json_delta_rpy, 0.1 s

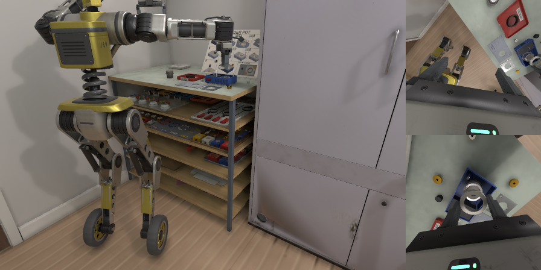R 390 -500 947, 0 0 -100, -95 -32 0, 58. L 320 -142 1166, 0 0 -100, 20 -98 0, 110. Base. Camera -974 -631 1156, 90 17 -41, 18 -98 -3

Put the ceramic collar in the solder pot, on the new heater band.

{"right": {"position": {"x": 1.5, "y": -1.2, "z": -6.0}, "grip": 0.44}}
